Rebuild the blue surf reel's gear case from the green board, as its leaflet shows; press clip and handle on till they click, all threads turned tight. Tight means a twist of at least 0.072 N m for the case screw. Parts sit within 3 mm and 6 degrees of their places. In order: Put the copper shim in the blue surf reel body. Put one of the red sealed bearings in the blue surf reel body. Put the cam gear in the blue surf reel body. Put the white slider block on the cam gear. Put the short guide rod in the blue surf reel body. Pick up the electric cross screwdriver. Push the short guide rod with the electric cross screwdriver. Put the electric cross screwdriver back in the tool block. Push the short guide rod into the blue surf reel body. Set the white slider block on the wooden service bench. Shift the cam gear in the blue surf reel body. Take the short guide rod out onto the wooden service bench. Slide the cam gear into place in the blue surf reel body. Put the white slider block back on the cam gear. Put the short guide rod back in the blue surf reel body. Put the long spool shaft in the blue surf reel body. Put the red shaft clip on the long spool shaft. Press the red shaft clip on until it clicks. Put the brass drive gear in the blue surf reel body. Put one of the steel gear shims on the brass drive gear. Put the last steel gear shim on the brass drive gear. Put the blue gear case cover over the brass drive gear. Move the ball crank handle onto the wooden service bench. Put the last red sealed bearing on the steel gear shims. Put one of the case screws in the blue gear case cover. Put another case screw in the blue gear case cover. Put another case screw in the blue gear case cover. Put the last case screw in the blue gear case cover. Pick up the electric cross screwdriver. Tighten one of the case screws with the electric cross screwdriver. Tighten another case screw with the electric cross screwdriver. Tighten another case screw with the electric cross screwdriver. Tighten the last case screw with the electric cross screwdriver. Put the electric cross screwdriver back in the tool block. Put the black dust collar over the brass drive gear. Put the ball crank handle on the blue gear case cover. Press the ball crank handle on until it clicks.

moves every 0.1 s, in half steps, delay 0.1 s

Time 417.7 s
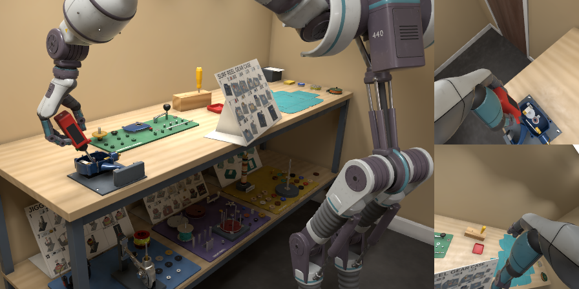C521 R540503693500600500456500590119t521486652i530630654m506630655e645496718 L400604526534589532566453559036t521471653i529415654m505414654e484475481

L500498498
L498498498500500498500
hold
hold
hold
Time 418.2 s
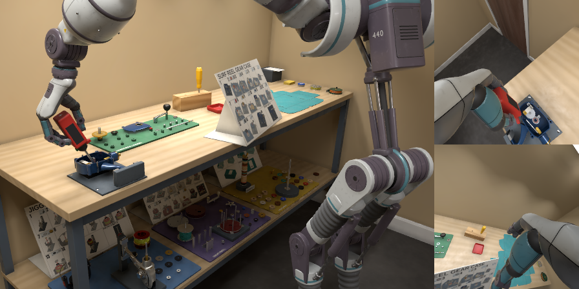C521 R540503693500600500456500590119t521486652i530630654m506630655e645496718 L400604526534588532566453559036t521471653i529415654m505414654e483476481

hold
hold
L498496500
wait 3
L500498500
L498500500
hold
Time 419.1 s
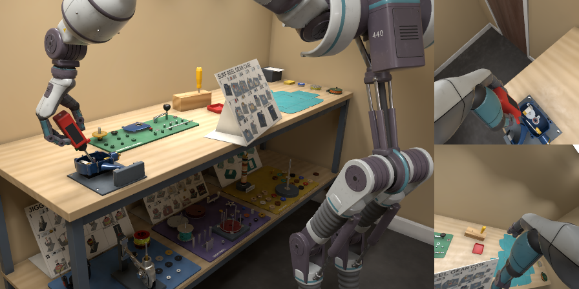C521 R540503693500600500456500590119t521486652i530630654m506630655e645496718 L399603526534588532566453559036t521471653i529415654m505414654e483476481

hold
hold
L500496500
hold
hold
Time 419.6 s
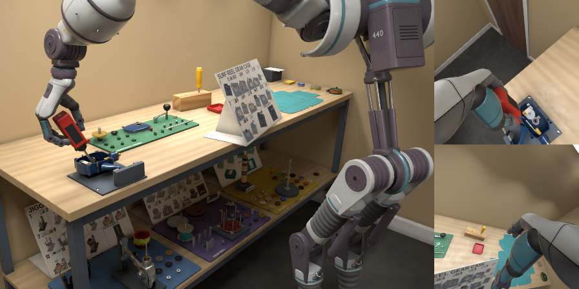C521 R540503693500600500456500590119t521486652i530630654m506630655e645496718 L399604526534588532566453559036t521471653i529415654m505414654e483476481

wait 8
L502498502
hold
hold
L500498500
hold
hold
hold
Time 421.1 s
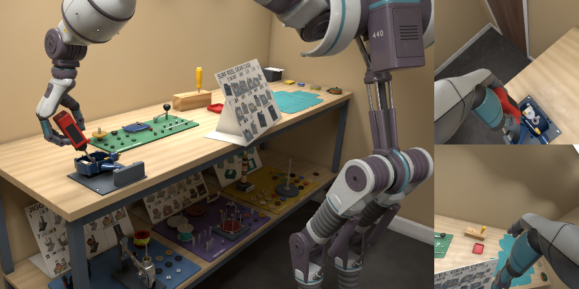C521 R540503693500600500456500590119t521486652i530630654m506630655e645496718 L399604527534588532566453559036t521471653i529415654m505414654e483476482

L502498502
hold
hold
hold
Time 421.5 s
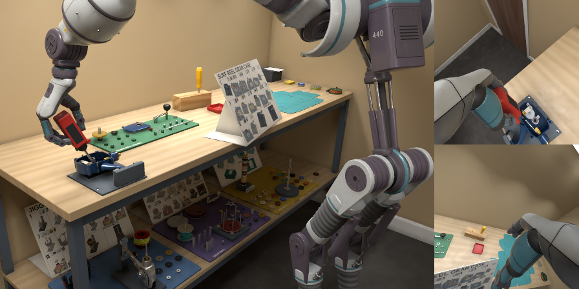C521 R540503693500600500456500590119t521486652i530630654m506630655e645496718 L399604527534588532566453559036t521471653i529415654m505414654e483476482

hold
L500498502
hold
L503496504
hold
L503496504
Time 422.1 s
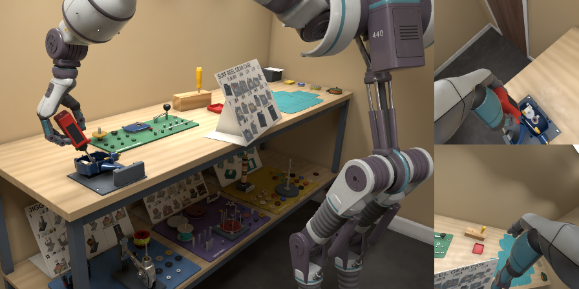C521 R540503693500600500456500590119t521486652i530630654m506630655e645496718 L400604527534588532566453559036t521471653i529415654m505414654e483476482

L500496502
L500494502502500500500t504466489
L498492502
hold
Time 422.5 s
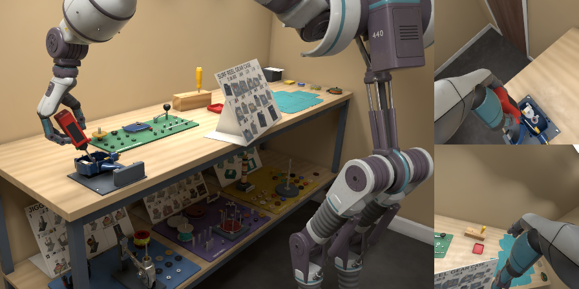C521 R540503693500600500456500590119t521486652i530630654m506630655e645496718 L400603528534588532566453559036t521471653i529415654m505414654e483475482

hold
hold
hold
L500496502
L498494502
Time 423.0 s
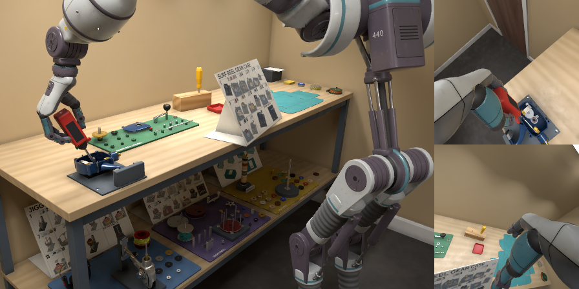C521 R540503693500600500456500590119t521486652i530630654m506630655e645496718 L399603528534588532566453559036t521471653i529415654m505414654e483475482

L498492502
hold
L500494502
L498494502
